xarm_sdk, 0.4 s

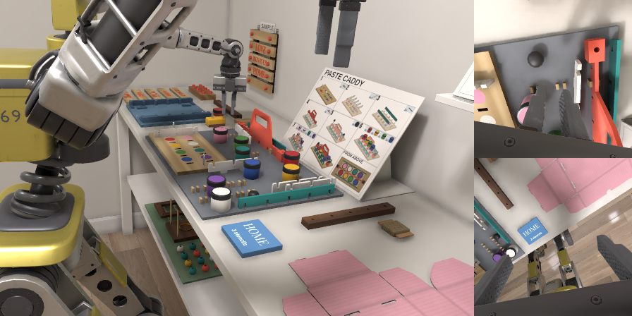R 420 -200 407, 0 0 -100, -19 -98 0, 110. L 442 577 97, -1 -1 -100, 98 -19 -1, 19. Base. Camera 131 -798 487, 23 90 -37, 97 -23 6
right.set_servo_cartesian([419.6, -200.2, 407.2, -179.8, 0.1, -10.9])
right.set_gripper_position(850)
left.set_servo_cartesian([441.9, 577.4, 97.2, -179.6, 0.4, 79.2])
left.set_gripper_position(143)
base.move(0.0, 0.0, 0.0)

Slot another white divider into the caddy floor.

right.set_servo_cartesian([419.3, -200.1, 407.9, -179.8, 0.1, -10.9])
left.set_servo_cartesian([482.3, 583.9, 76.9, -179.7, 0.1, 94.9])
base.move(-0.2, 0.0, 0.0)
